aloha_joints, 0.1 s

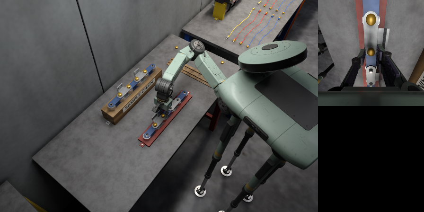R joints 8 106 -72 124 -67 96 12, 424 312 79, 0 0 -100, 95 30 0, 29. Torso joints 597. Base. Camera -203 782 1259, 47 -33 -81, -58 -82 0
[0.137, 1.847, -1.251, 2.158, -1.165, 1.677, 0.214, 0.24, 0.597, 0.000, 0.000, 0.000]

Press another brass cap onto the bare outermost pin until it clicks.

[0.136, 1.863, -1.226, 2.139, -1.139, 1.694, 0.208, 0.24, 0.597, 0.000, 0.000, 0.000]
